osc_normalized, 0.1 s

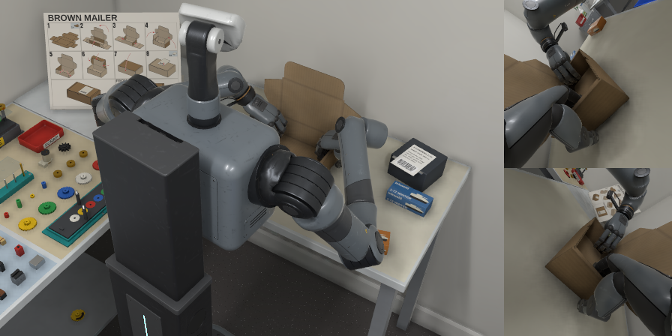R 562 -32 825, 27 8 -96, -2 100 7, 29, tips 16 25 123, 26 70 124, 6 70 125, -15 70 121. L 545 183 824, 28 -3 -96, -13 99 -7, 28, tips 17 -25 123, 26 -69 124, 6 -70 125, -15 -71 121. Base. Camera -690 -660 2035, 60 44 -67, 61 -80 2

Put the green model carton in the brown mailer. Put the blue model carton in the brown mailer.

[0.000, 0.000, 0.000, 0.000, 0.000, 0.000, 0.36, 0.000, 0.000, 0.000, 0.000, 0.000, 0.000, 0.000, 0.000, 0.000, 0.000, 0.000, 0.000, 0.000, 0.000, 0.000, 0.000, 0.000, 0.000, 0.37, 0.000, 0.000, 0.000, 0.000, 0.000, 0.000, 0.000, 0.000, 0.000, 0.000, 0.000, 0.000, 0.000, 0.000, 0.000]
